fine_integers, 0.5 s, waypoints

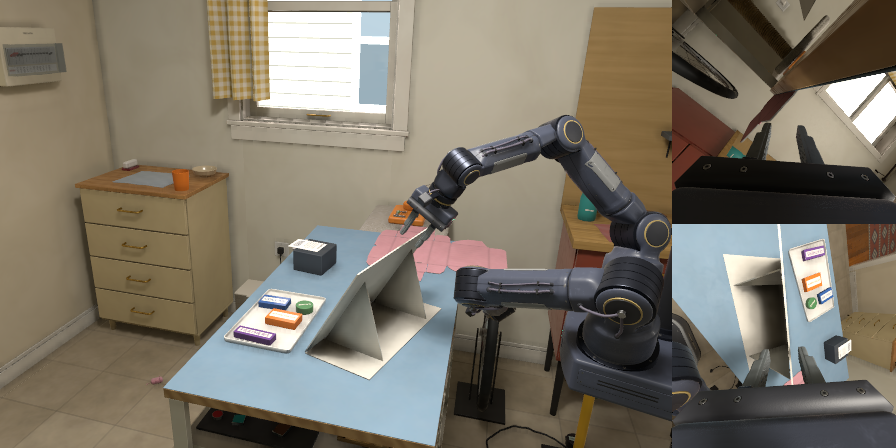R 547 161 297, 49 -2 -87, 87 -5 50, 40. L 484 -303 23, 52 -86 0, 55 33 77, 36. Base. Camera 76 1318 776, 48 -81 -34, -86 -52 1
54670,16107,29669,19788,18724,4995,3975,48372,-30259,2282,12821,9123,-1180,3562,0,0,0

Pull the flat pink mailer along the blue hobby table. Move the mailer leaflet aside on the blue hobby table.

57894,15999,25934,19723,18823,5008,3975,48605,-30729,1057,15003,5069,3422,3562,14,-10,3
